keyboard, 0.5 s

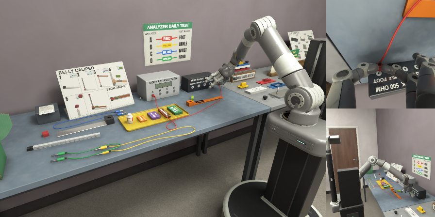R 416 545 1553, -38 87 30, -86 -21 -47, 6, tips 0 -17 159, 30 94 176, 0 12 160, -30 95 176. Base. Camera 604, 0 43 90, 100 1 0

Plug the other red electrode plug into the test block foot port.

> a7 f13 w12 x6
